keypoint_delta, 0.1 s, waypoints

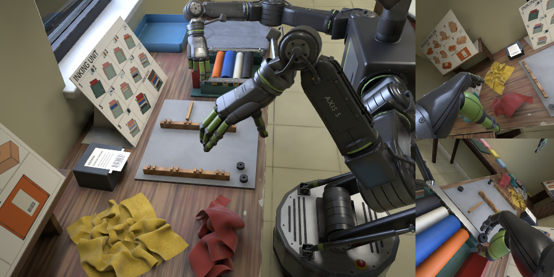R -51 736 1160, -2 100 0, 13 0 -99, 32, tips 15 23 124, 24 70 125, 6 70 125, -10 40 66, -22 39 59. L 32 500 553, -1 100 0, 99 1 10, 96, tips 15 12 123, 21 -106 124, 4 -106 125, -13 -107 122, -28 -104 102. Base. Camera 829, -3 67 74, 100 5 0

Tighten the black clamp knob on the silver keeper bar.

R499501499502499492499499509t500504500i500496500m500495500r500500500l501500499 L499501499500500499500499501 B500500500
